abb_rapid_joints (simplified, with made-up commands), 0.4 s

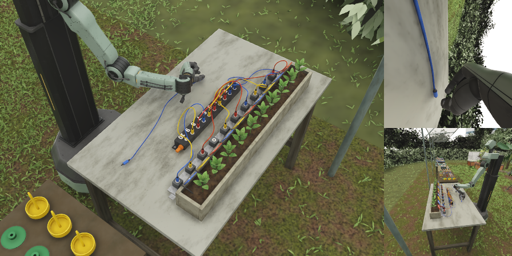R joints -13 25 75 69 -103 -154, 555 342 845, 27 82 -50, -95 32 2, 6, tips 19 38 148, 21 74 150, 8 52 90, -13 48 80. Torso joints 592. Base. Camera 1405 -924 2270, -37 52 -77, 81 58 0
MoveAbsJ [-12.9,24.8,75.0,68.8,-102.7,-154.3], v10, fine, tool0;
g_MoveTo 6.4;
Set_thumb [19.0,37.7,148.4];
Set_index [20.9,74.0,150.3];
Set_middle [7.9,52.4,90.1];
Set_ring [-13.3,48.5,79.9];
Set_torso [592.1];
Set_base [0.0,0.0,0.0];

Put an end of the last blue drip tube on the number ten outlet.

MoveAbsJ [-12.6,25.0,70.8,69.7,-101.6,-159.1], v50, fine, tool0;
g_MoveTo 6.7;
Set_thumb [19.2,37.2,148.6];
Set_index [20.8,74.4,150.5];
Set_middle [8.2,52.3,89.9];
Set_ring [-13.3,48.4,79.7];
